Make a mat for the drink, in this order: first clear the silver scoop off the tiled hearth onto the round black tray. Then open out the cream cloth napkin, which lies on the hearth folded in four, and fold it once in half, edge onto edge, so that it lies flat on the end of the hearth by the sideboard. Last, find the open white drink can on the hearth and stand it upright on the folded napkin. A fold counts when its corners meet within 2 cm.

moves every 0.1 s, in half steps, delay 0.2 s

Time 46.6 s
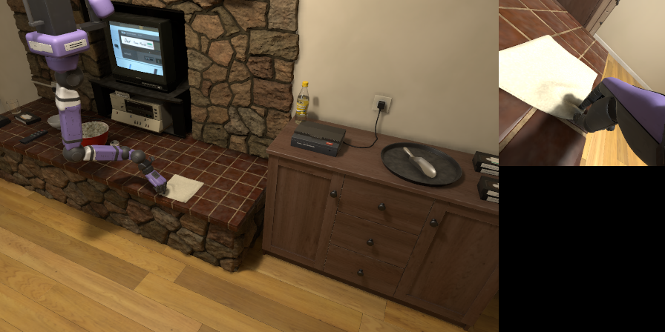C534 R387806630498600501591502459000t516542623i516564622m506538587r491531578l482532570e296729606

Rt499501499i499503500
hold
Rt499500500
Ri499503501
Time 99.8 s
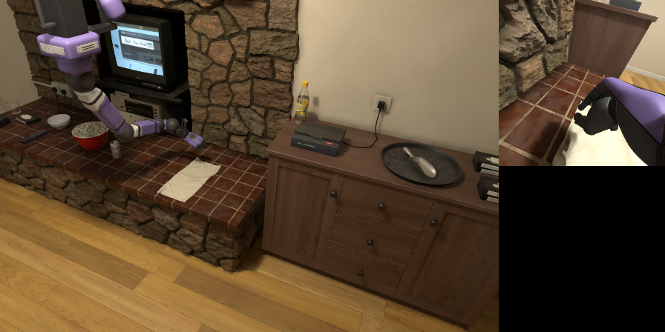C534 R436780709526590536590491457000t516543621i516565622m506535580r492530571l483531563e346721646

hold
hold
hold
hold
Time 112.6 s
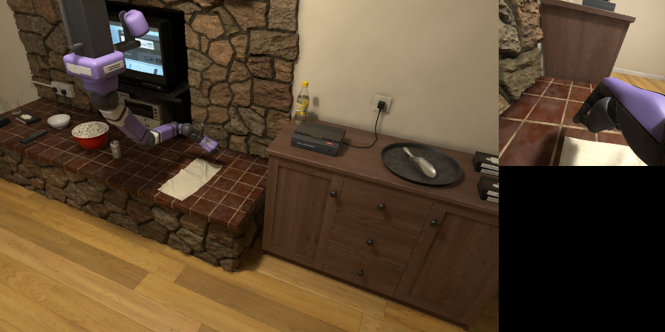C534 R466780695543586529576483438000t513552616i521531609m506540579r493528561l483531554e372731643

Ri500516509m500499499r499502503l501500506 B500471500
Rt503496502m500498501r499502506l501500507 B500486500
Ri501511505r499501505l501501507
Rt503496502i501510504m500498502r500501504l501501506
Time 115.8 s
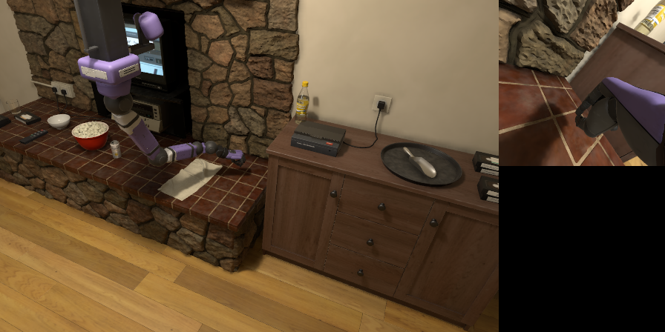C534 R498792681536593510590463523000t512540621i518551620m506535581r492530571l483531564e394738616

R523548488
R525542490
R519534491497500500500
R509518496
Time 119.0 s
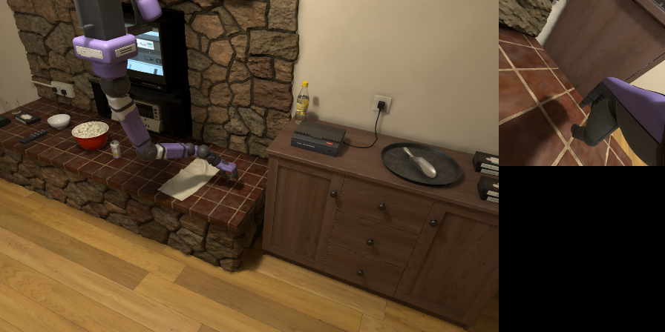C534 R485792644522597495597478494018t512521622i516573623m506536587r491531577l482533568e385724605

R418502418503528515500l500500501
R416500418506528515500l500500501
R415498424507528517500
R415496428509528516500t501500500
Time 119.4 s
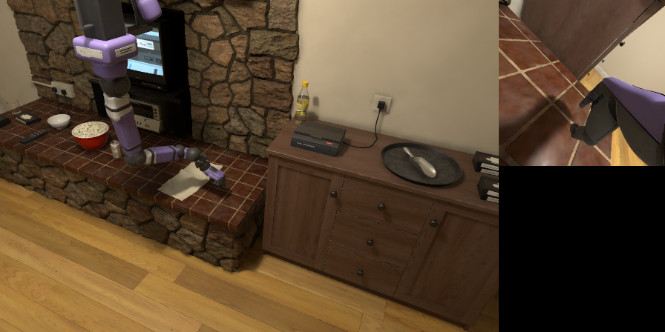C534 R467793626511599495596488474018t514522622i516573623m506536587r491531578l482533570e374726594

R428496446508522514500
R447496462505516511500
R473498480
hold
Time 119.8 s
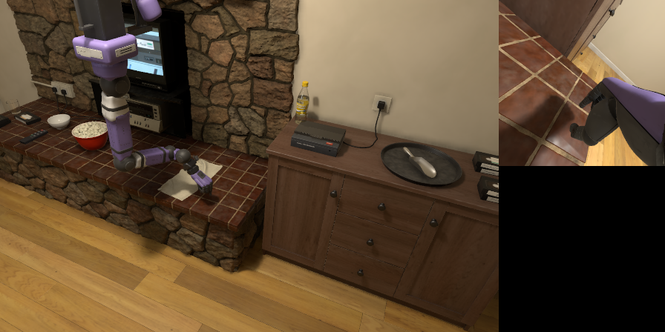C534 R451792613500600500590500457018t515522622i516573623m506536587r491531578l481532570e364726584

R500500500500500500500
hold
hold
B500501500
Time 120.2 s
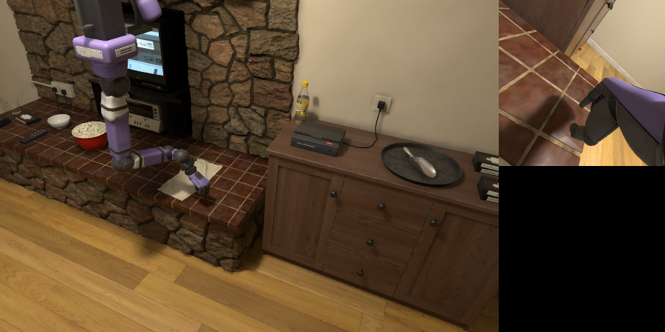C534 R449792611499600501589502455018t515522622i516573623m506536587r491531578l481532570e362726582

B500507500
B500517500
B499530500
B499542500
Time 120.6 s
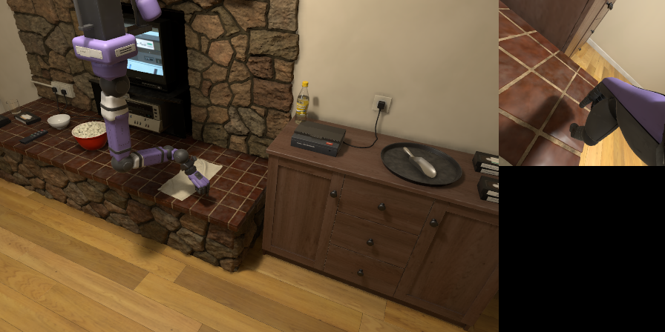C534 R448792611499600501589501455018t515522622i516573623m506536587r491531578l481532570e361726583

B499553500
B498560500
B498565500
B498567499
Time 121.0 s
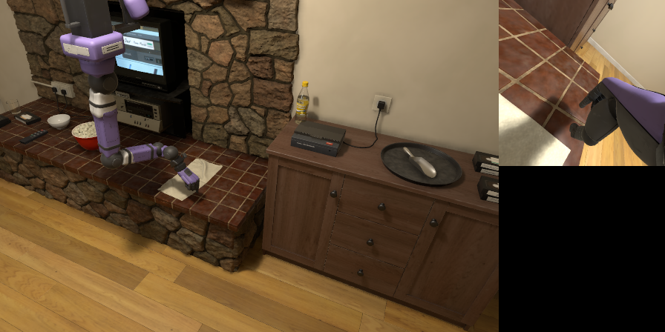C534 R431792620499600501589502455018t515522622i516573623m506536587r491531578l481532570e347726590

B498567499
B498564500
R502500499 B499559500
B499551500
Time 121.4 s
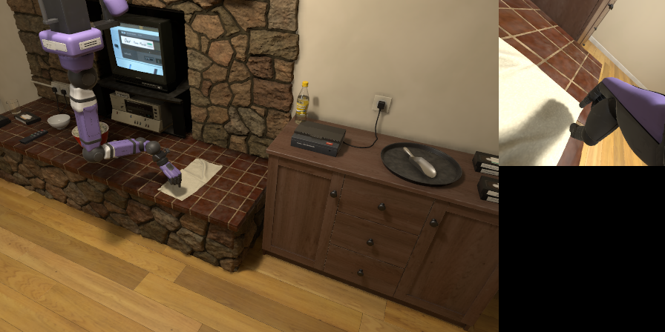C534 R405792631499600501589502455018t515522622i516573623m506536587r491531578l481532570e322726601

B498541500
B499529500
B500516500
hold
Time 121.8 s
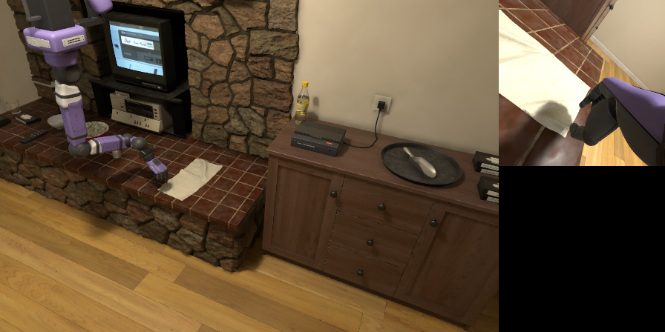C534 R387792639499600501589502455018t515522622i516573623m506536587r491531578l481532570e302726610

hold
hold
hold
hold
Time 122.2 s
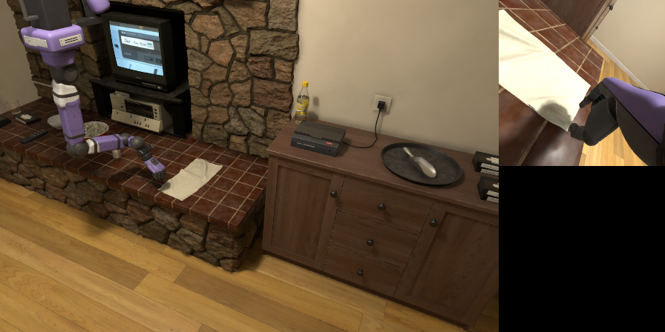C534 R385792640499600501589501455018t515522622i516573623m506536587r491531578l481532570e298726612

hold
hold
hold
R497526507500504500500t500502500i499498499
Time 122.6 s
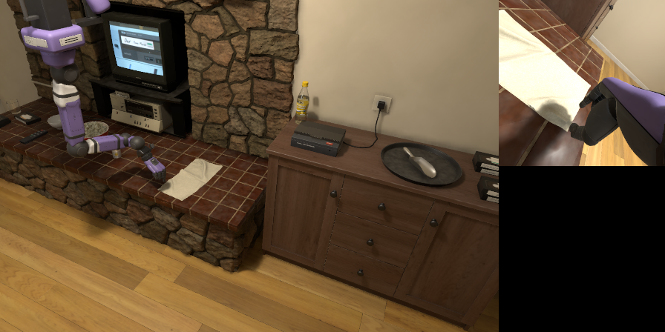C534 R385792640499600501589501455018t515522622i516573623m506536587r491531578l481532570e299726612

R497552512500508500500
R497554512t500502500
R497540507
R498534501
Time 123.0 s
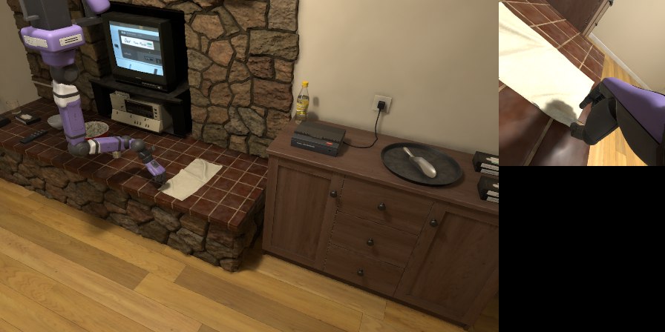C534 R385799642499600501588501452016t515523622i515571623m506536587r491531578l481532570e300726613

R500530500
R500518500
hold
hold
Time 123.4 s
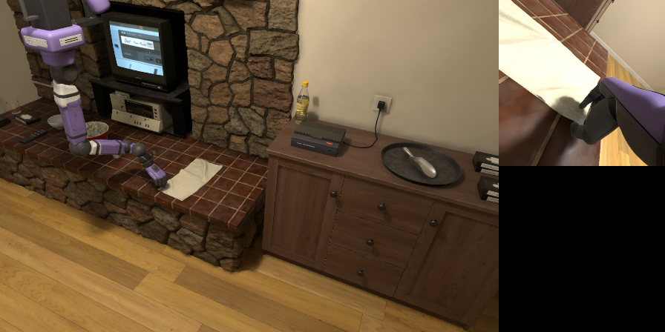C534 R384805643499600501588502452015t515524622i515570622m506536587r491531578l481532570e301726614

hold
Rt500503500
Rt500504500i500500501
Rt500504500
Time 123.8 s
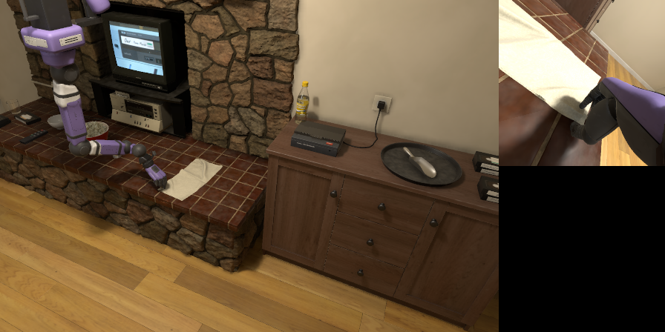C534 R384805642499600501588501452015t515524622i515570622m506536587r491531578l481532570e300726614

Rt500504500i500499500
Rt500504500i501494499
Rt500504500i501493499
Rt500504500i500497500
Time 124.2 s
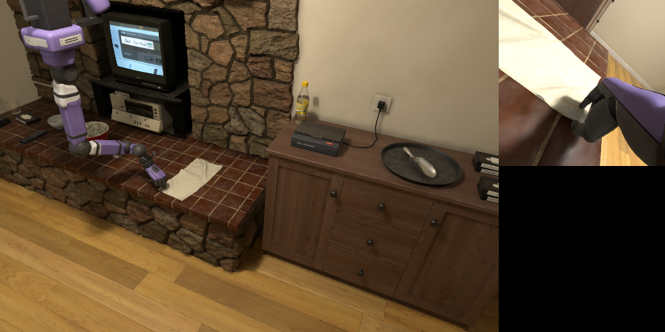C534 R384805642499600501588502452010t515528622i515570623m506536587r491531578l481532570e300726614

Rt500503500i500501500
Rt500503500i500501500
Rt500504500i500498500
Rt500504500i499500500
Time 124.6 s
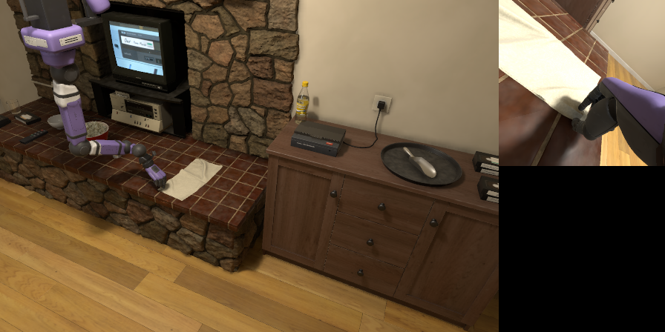C534 R384805642499600501588502452004t515532622i515566623m506536587r491531578l481532570e300726614

Rt500504500
Rt500503500i501498500
Rt500503500i501496499
Rt500503500
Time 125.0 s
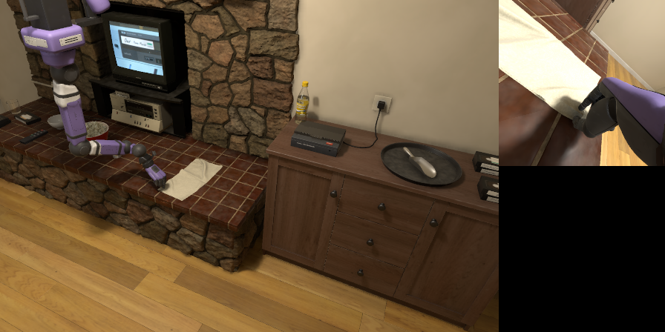C534 R384805642499600501588502452000t515537622i515566623m506536587r491531578l481532570e300726614

Rt500503500
Rt499504500i499503501
Ri499504501
Rt499504500
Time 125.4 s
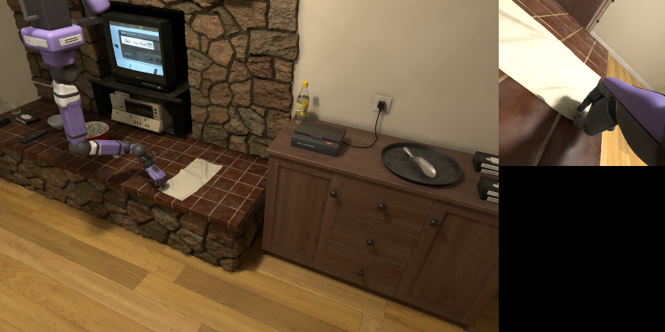C534 R384805642499600501588502452000t516539622i516562622m506536587r491531578l481532570e300726614

Rt500505500i500498500
Rt500506499i501496499
Rt500507499i501495499
Ri500498500
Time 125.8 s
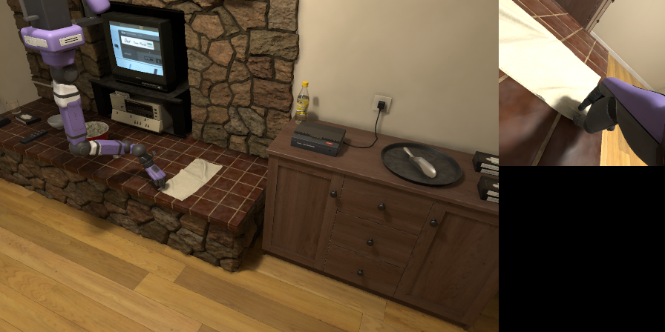C534 R384805642499600501588502452000t515540623i515564622m506537587r491531578l481532570e300726614

Rt499507499i499503501
hold
Ri500498499
Ri501496499
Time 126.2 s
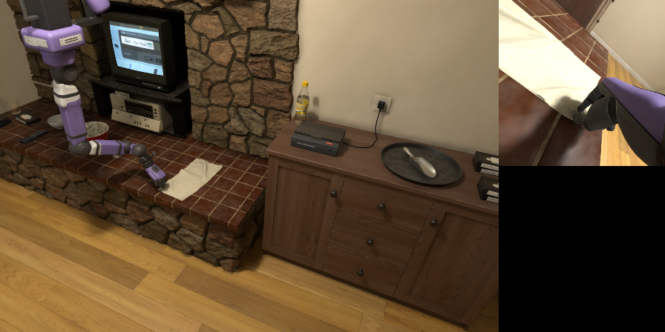C534 R384805642499600501588502452000t516541624i516563622m506538588r491531578l481532570e300726614

Ri500498500
Ri499504501
hold
Ri500499500
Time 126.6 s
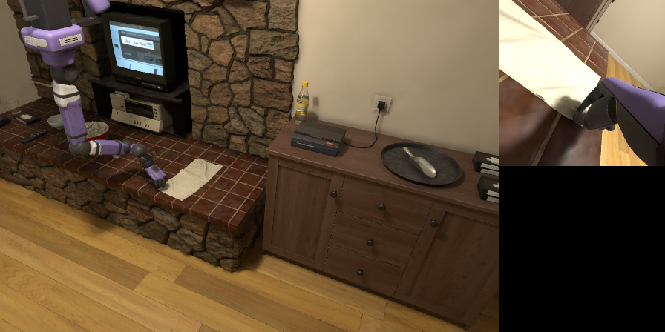C534 R384805642499600501588502452000t516542624i516561622m506538588r491531578l481532570e300726614

Ri501496499
hold
Ri501497500
Ri499504501
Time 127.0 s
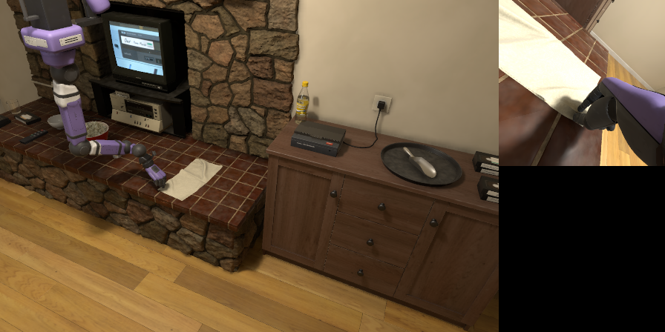C534 R384805642499600501588502452000t516542624i516561622m506538588r491531578l481532570e300726614

hold
Ri500499500
Ri501496499
hold
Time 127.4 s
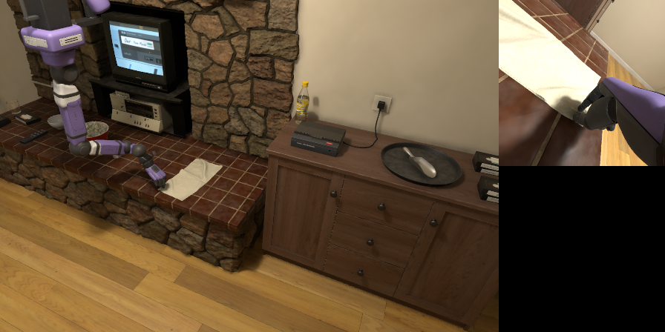C534 R384805642499600501588502452000t516542624i516563622m506538588r491531578l481532570e300726614

Ri501496499
Ri499505501
hold
hold
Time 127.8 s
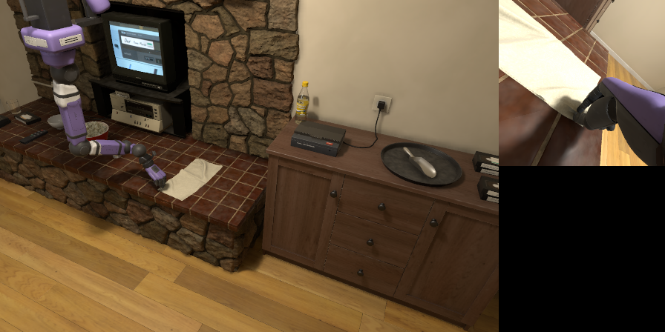C534 R384805642499600501588502452000t516542624i517558621m506538588r491531578l481532570e300726614

Ri500497500
hold
hold
Ri501495499
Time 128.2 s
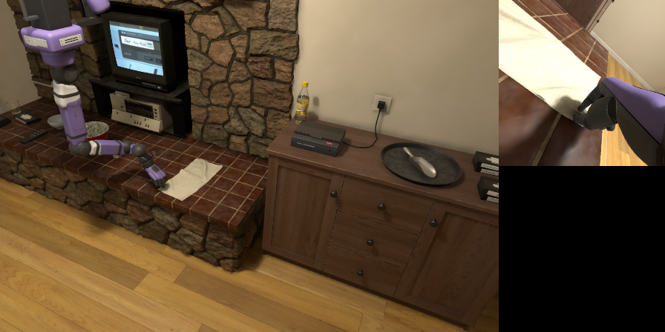C534 R384805642499600501588502452000t516542624i516562622m506538588r491531578l481532570e300726614

hold
Ri501495499
Ri501495499
hold
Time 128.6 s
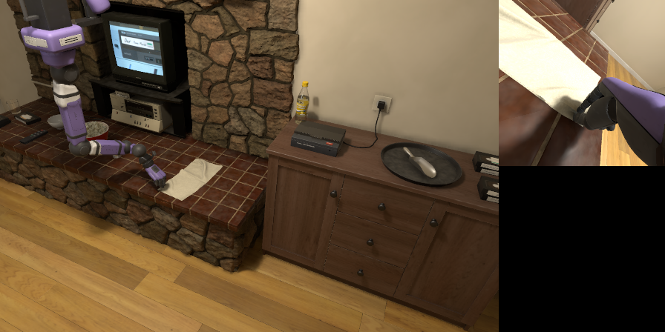C534 R384805642499600501588502452000t516542624i517557621m506538588r491531578l481532570e300726614

hold
Ri500495499
hold
hold
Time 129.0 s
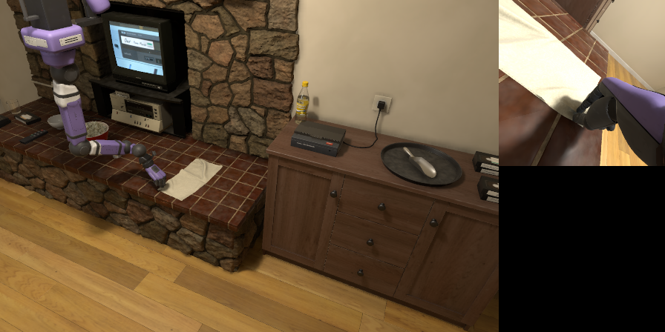C534 R384805642499600501588502452000t516541624i517556621m506538588r491531578l481532570e300726614

R508480497t500511496l501500500
R515458494t500518492i502489496m500498496r500499496l501499497
R519446491t501525488i503483493l502499496
R519446491i503482493m500498496r500499496
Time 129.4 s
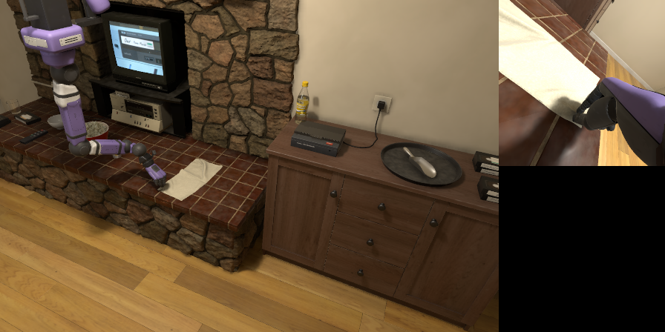C534 R385803642499600501588502452000t516541624i517555621m506538588r491531578l482532570e300726614

R516452491m501498496r500499496l502500496
R514462495m501498496r500499496l502500496
R508478497m501498496r500499496
R502492499m500498496r500499496l501499496
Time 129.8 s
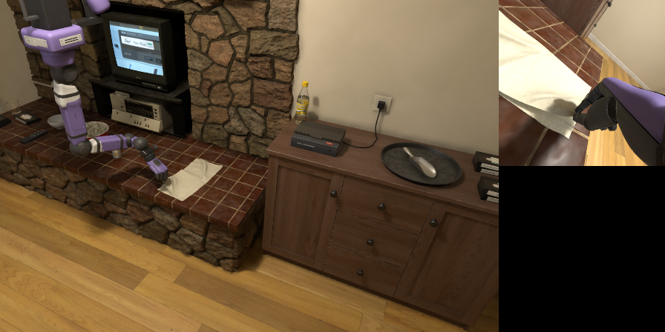C534 R389792640499600501588502452000t517543624i520555621m506537585r492530574l483531565e301726615

Rm500498496r500499496l500499496
Rm500498496r500499496
Rm500498496r500499496l500500497
R508488494499500498500m500498496r500500496
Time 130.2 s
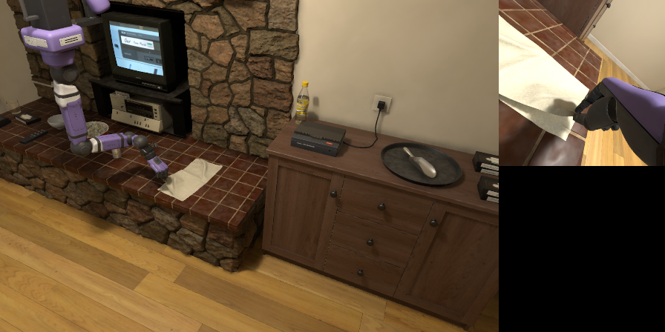C534 R389790640499600501588502452000t517543624i521555621m506537583r492529570l484530560e301726616

R524464482498498494500m500499496r500500496
R540444473496496491500m501499496
R550440466495496489500m501499496r500500497
R557446463495494489500m501499496
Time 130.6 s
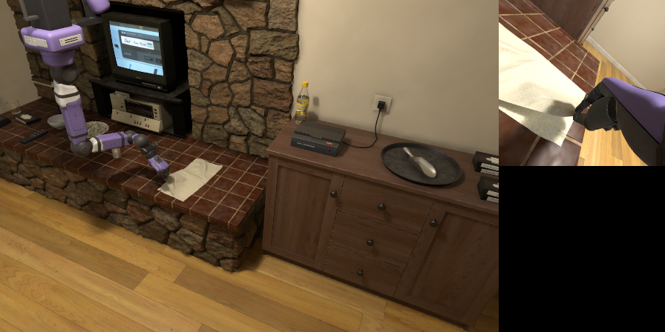C534 R393786638501600500588499453000t516543624i521555621m506537580r492528566l483531557e302726616

R564456459495494489500m500499496
R567466453493494488500m500499496r500501498
R572472453495496486500m500499496
R572478453495496486500m500499496
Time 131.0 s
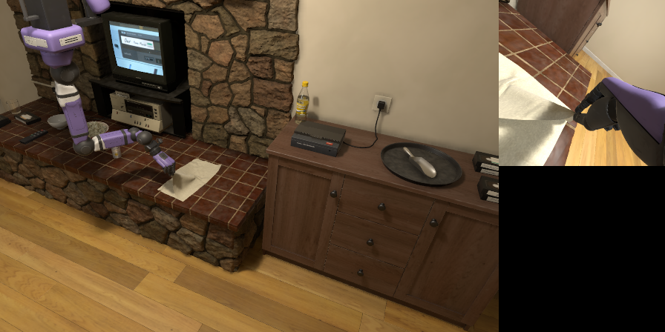C534 R405775630509600496590491457000t516543624i521554621m506537579r492528565l483531557e303726618

R572486453495494486500
R571500451493494488500
R568514451493494488500m501499497
R569524452495494486500
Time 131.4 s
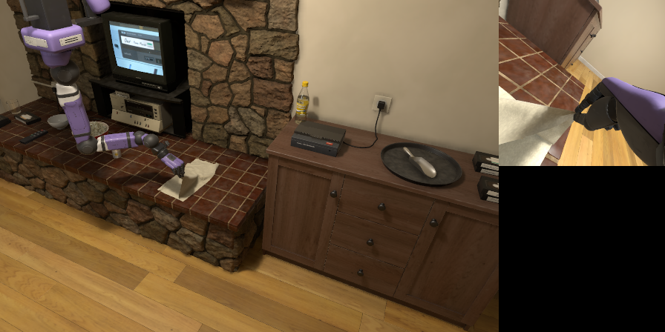C534 R420771620518598493590481461000t516543623i521554621m506536575r492529565l483531557e307726620

R567534453496494488500m501498498
R567538453496496488500
R569540455495496486500m500498498
R563542457496496488500
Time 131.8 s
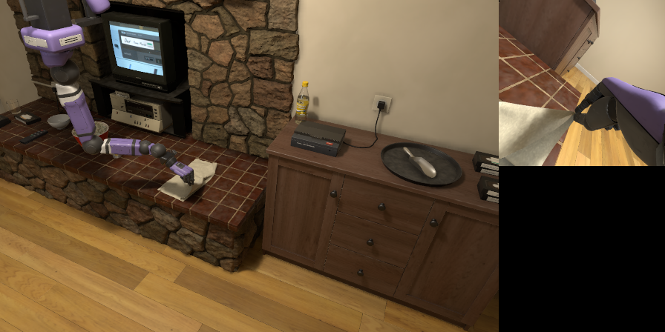C534 R435777610525596490590473465000t516543624i521554621m507535574r492529565l483531557e314726620

R553546461496494491500m500499497
R544544468497496492500
R535544477
R527544483
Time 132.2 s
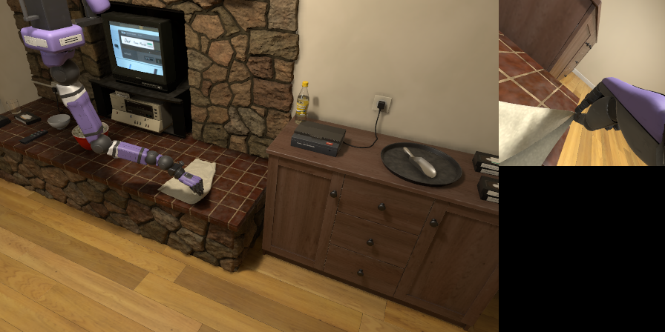C534 R448786601533594488589465469000t516543624i521554621m506535574r492529565l483531557e325724619

R524546485499500498500
R523548484m501499498
R521548485
R521546485
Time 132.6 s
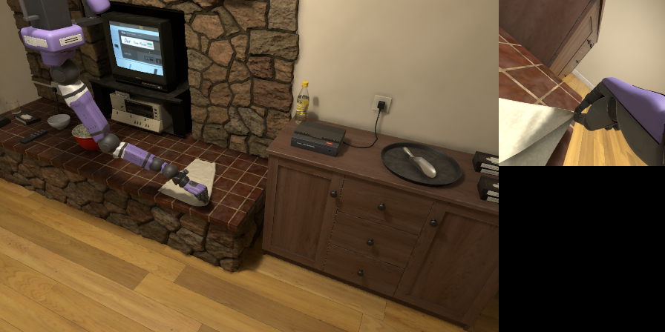C534 R453795597534593488588463470000t516543624i521554621m506535573r492529565l483531557e336721617

R519544486
R513532491499500498500
R506514495
hold
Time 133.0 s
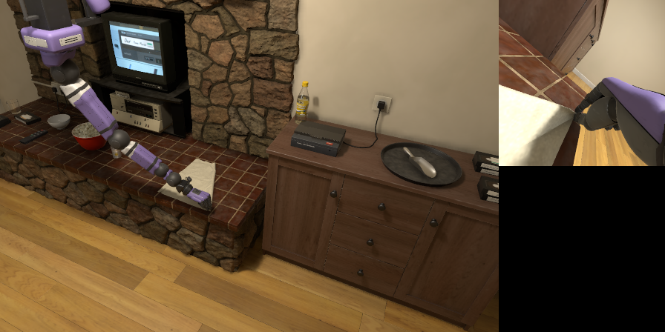C534 R458804594535593488588463470000t516543624i521554621m507535573r492529565l483531557e350715615

R496502501501500502500
hold
hold
hold
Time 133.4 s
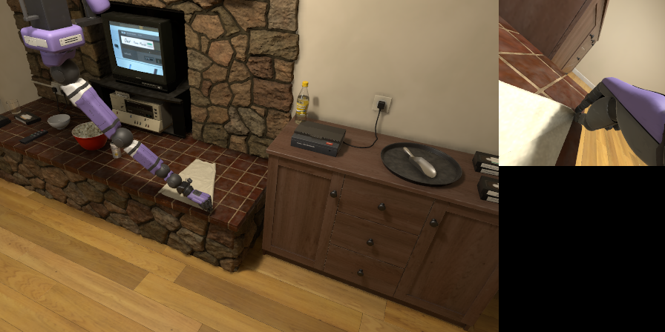C534 R458805594535593488588463470000t516543624i521554621m507535573r492529565l483531557e355712614

Rt501520491i499485494m500499499r500500499l500500501
Rt500503496i498497498m500500502r499500503l500500505
Rt500484499i497514502m500500507r499502510l500501511
Rt502477499i498521502m500501513r499501508l500501509
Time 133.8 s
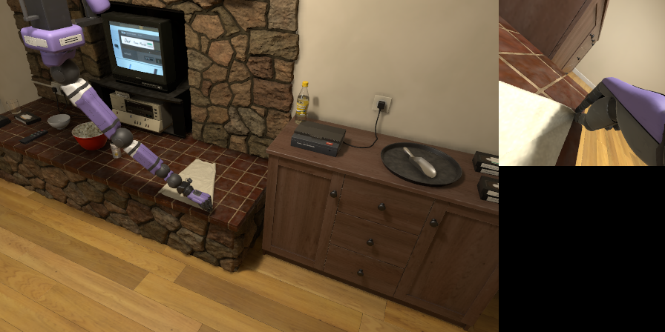C534 R458805594535593488588463470000t514543623i518554621m506535573r492529565l483531557e355712614

Rt501477499i497523502m500500510r500501505
Rt500487500i498512501m500502507r500501503
Rt500490500i499503500r500501503l500501502
Rl500501502
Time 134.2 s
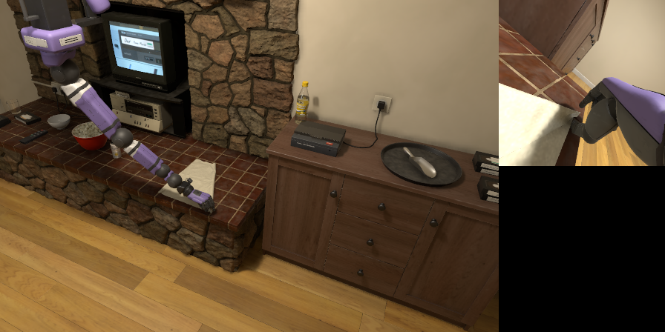C534 R458805594535593488588463470015t515525621i515575623m507535585r492530574l482531566e355712614

Rt500492501r500501502l500501504
Rt500492501
Rt500492501
Rt500492501l500500502
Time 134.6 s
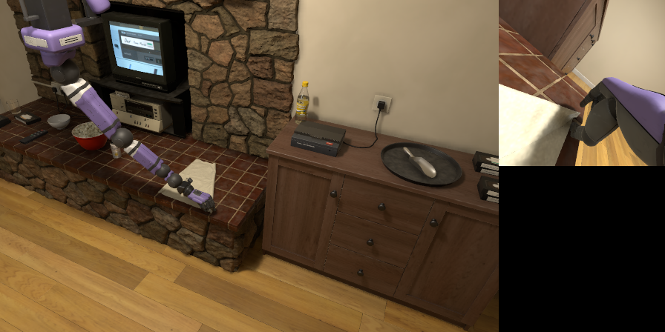C534 R458805594535593488588463470019t515522621i515575623m507537587r492531577l482532569e354712614

Rt500492501
R496494501501498502500t499491501
R496476501501494502500
R496458501502492503500t500495501
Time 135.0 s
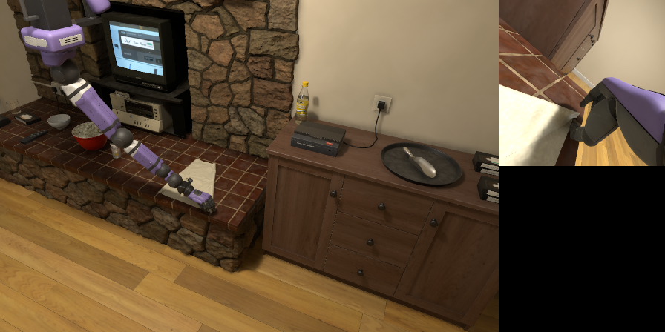C534 R458804594535593488588463470020t515521621i515575623m507537587r492532578l482532570e354712614

R499450508502492503500t500504500
R500452537502488506500t500506500
R496464570503484508500t500506500
R493480596504484509500
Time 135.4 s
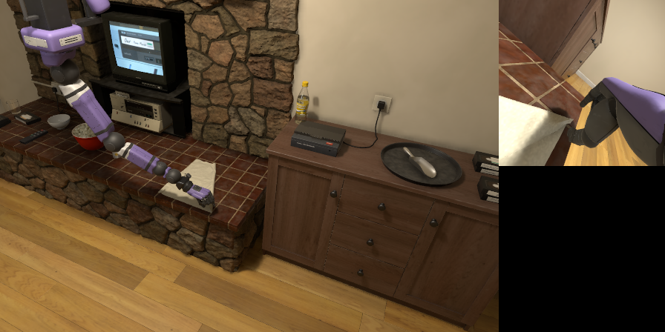C534 R458796595533594491590466474026t515515622i515575623m507537587r492532578l482532570e344718614

R493492609504484509500
R488500613504480509500
R480500611504476509500
R472500607504474512500
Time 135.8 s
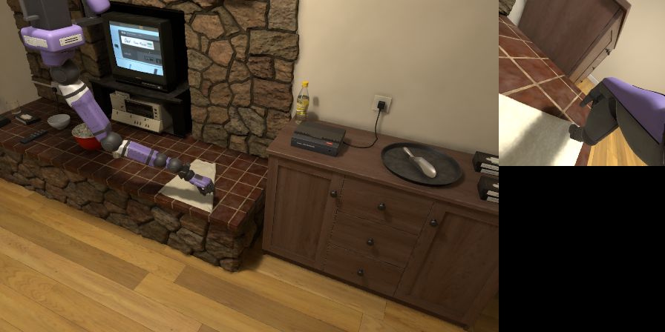C534 R456792616528596497595472485021t515520622i515575623m507537587r492532578l482532570e339720619

R464500607502472513500
R456500606501470514500
R448500602501470514500
R442500597499470513500
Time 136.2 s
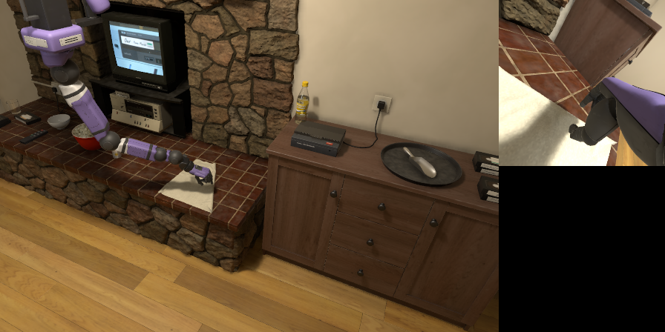C534 R449793638519598503598481503021t515520622i515575623m507537587r492532578l482532570e335721622

R437500593497468512500
R429500589495468514500
R424498582495468514500
R418492574494468512500
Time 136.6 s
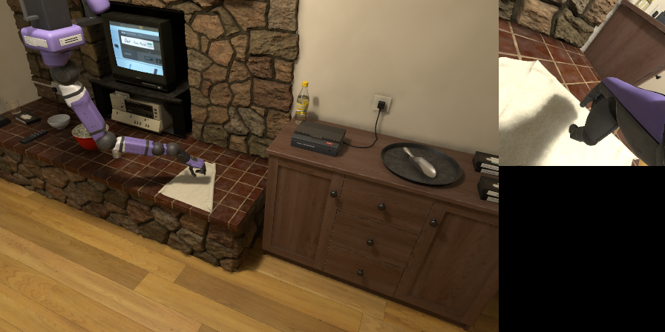C534 R436793658509599504596490525021t515520622i515575623m507537587r492532578l482532570e329723625

R420488563493470510500
R434488548494476509500
R455488533497482507500
R481492514498490504500
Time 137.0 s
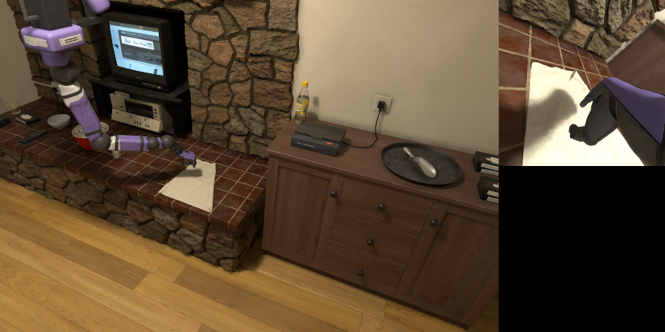C534 R419791673501600500589499545021t515520622i515575623m507537587r492532578l482532570e322725625

hold
hold
R500500500
hold
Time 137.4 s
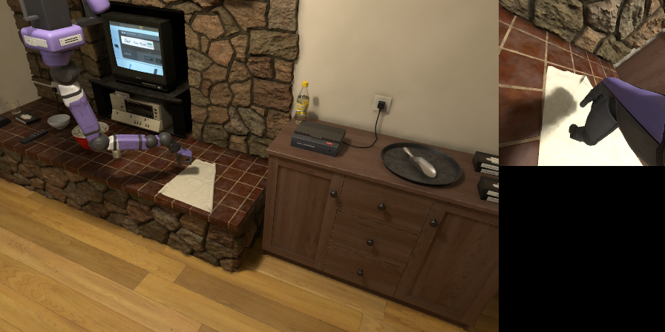C534 R415790676498600499586502551021t515520622i515575623m507537587r492532578l482532570e320725625

R498500501 B500499500
R498500501
R497500502 B500498500
R495500504 B500497500
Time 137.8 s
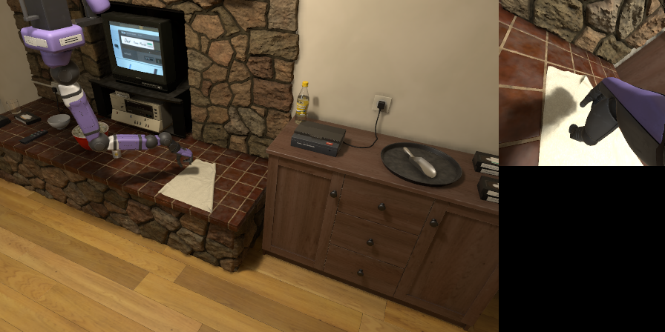C534 R415790676498600499586502551021t515520622i515575623m507537587r492532578l482532570e320725625

R492500503 B500496500
R492500503 B500495500
R489502505 B500494500
R489500505 B500493500
